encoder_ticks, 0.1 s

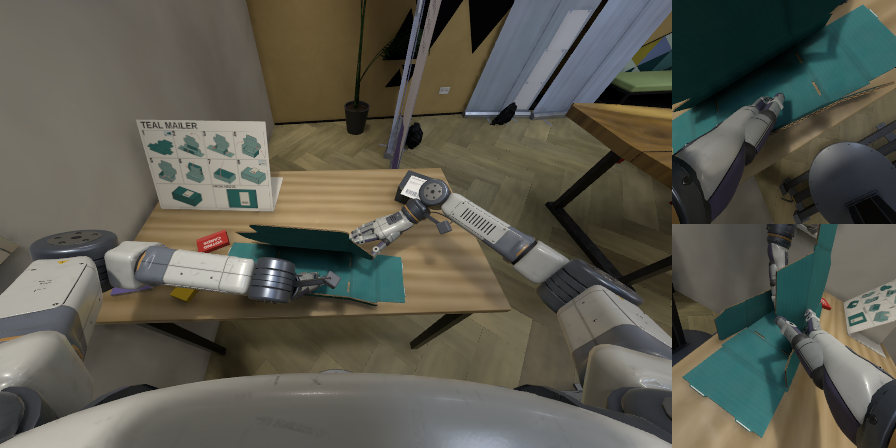R joints 46 41 -57 87 104 -77 -60, 458 -131 830, -25 12 -96, -9 99 14, 43, tips 66 97 78, 28 158 71, 3 153 103, -18 145 97, -40 123 85. L joints 61 40 -99 133 40 -80 100, 307 64 814, -39 -14 -91, -92 3 39, 29, tips 55 -104 75, 27 -143 97, -11 -153 100, -21 -144 98, -40 -123 85. Torso joints 696. Base. Head 0 52. Camera 120 -3 1401, 62 0 -79, 0 -100 0
2567,2510,1395,3039,3232,1172,1364,43,66,97,78,28,158,71,3,153,103,-18,145,97,-40,123,85,2742,2506,924,3565,2503,1134,3189,29,55,-104,75,27,-143,97,-11,-153,100,-21,-144,98,-40,-123,85,696,0,0,2048,2048,2639

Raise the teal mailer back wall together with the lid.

2641,2456,1327,3035,3127,1130,1475,23,36,112,69,44,147,85,6,154,101,-17,145,98,-40,122,85,2742,2511,928,3505,2615,1201,3108,15,55,-104,75,27,-144,97,4,-124,124,-18,-145,97,-40,-123,86,695,0,0,2048,2049,2639
